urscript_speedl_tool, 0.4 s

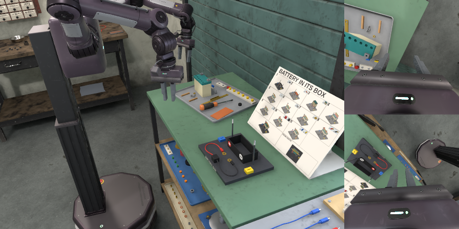R -53 520 966, 0 100 0, -96 -1 29, 21. L 18 644 1671, -16 98 -14, -64 0 77, 68. Base. Camera 814, -4 52 85, 100 8 0

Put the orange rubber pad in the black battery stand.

speedl(in_tool([0.002, -0.001, 0.001, 0.00, 0.00, 0.00]), a=5) # right
rq_move(207) # right
speedl(in_tool([0.001, -0.001, 0.000, 0.00, 0.00, 0.00]), a=5) # left
rq_move(98) # left
set_base([0.077, -0.222, -0.022])
